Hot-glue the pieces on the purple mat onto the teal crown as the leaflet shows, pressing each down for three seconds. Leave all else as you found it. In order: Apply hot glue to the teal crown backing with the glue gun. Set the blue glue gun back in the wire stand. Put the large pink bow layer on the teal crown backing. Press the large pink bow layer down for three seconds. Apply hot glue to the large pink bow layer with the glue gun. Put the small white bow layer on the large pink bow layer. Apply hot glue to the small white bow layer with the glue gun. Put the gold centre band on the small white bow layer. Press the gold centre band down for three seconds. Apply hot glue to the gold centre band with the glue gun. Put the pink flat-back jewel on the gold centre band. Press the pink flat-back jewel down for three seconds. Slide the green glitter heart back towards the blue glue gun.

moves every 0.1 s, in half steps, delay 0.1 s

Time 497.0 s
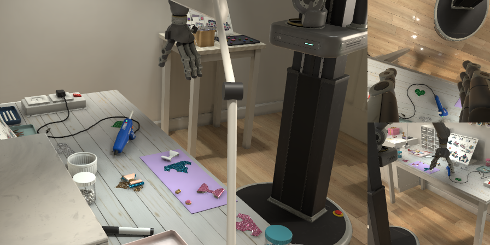C523 R496630695500600500571500429152t500408676i530590678m500590678r470590678e554481703

hold
B500500496
B500500486
B500500471
R500500502 B500500458
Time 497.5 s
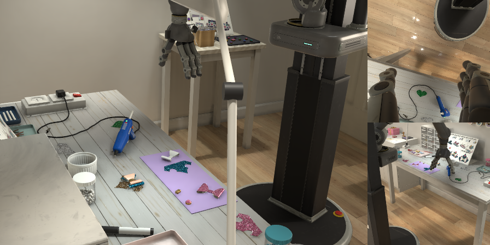C523 R496630698500600500569500427152t500408676i530590678m500590678r470590678e554481704

B500500447
R500500502 B500500438
B500500432
R500500502 B500500429
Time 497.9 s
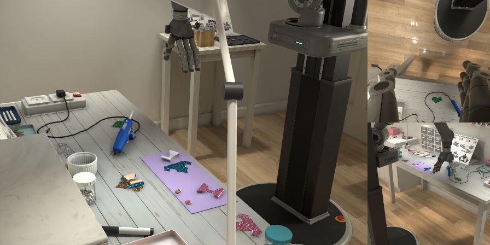C523 R497630721500600500555500417152t500408676i530590678m500590678r470590678e555481715

B500500429
B500500430
B500500436
B500500444
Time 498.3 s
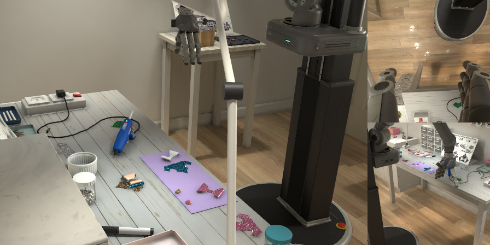C523 R504630749500600500536500407152t500408676i530590678m500590678r470590678e559481730

B500500455
R500500498 B500500466
B500500480
R500500498 B501500492
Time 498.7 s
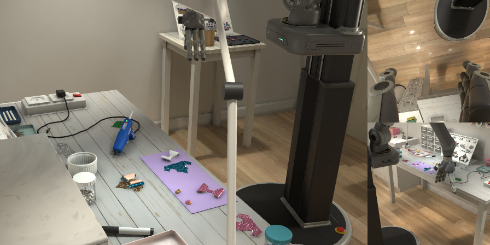C523 R511630764500600500523500403152t500408676i530590678m500590678r470590678e564481740

R499500496 B508500496
B519500491
B530500483
B540499477
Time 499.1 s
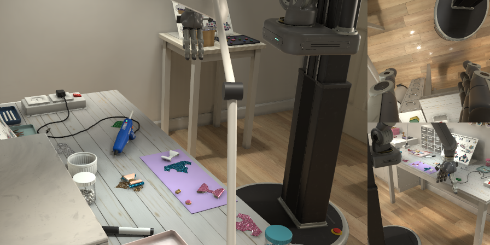C523 R507630765500600500521500402152t500408676i530590678m500590678r470590678e561481740

R498500502 B549499472
B556498469
B561498465
B564498465
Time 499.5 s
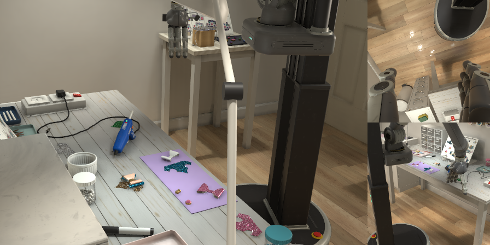C523 R491630772500600500512500401152t500408676i530590678m500590678r470590678e544481742

R500500500 B563498465
B561498465
B558498468
B551499472
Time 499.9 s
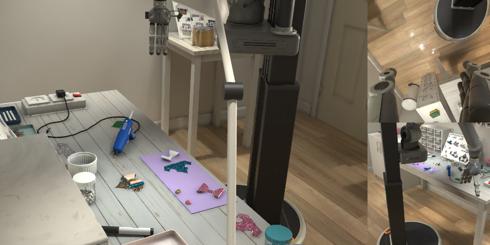C523 R471630781500600500501500400152t500408676i530590678m500590678r470590678e521481746

B543499476
B533499480
B522499487
B511500495
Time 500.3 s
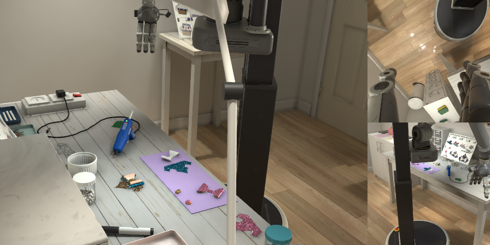C523 R460630788500600500494500400152t500408676i530590678m500590678r470590678e505481750

R502498498
hold
hold
hold
